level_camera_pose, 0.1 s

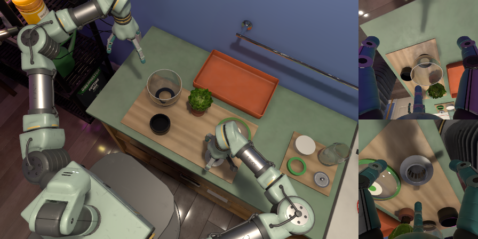R 176 975 251, 0 100 0, -100 0 6, 122, tips 0 -69 147, 60 34 146, -60 34 146. L -172 810 639, 0 100 0, 31 0 95, 142, tips 0 82 147, 71 -41 147, -71 -41 147. Base. Camera 1070, 3 92 38, 100 -3 0
R544744313500600500400500506122t500500500i500500500m500500500 L457703410500600500531500595142t500500500i500500500m500500500 B500500500

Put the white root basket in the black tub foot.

R544745313500600500400500506115t500505500i495497500m505497500
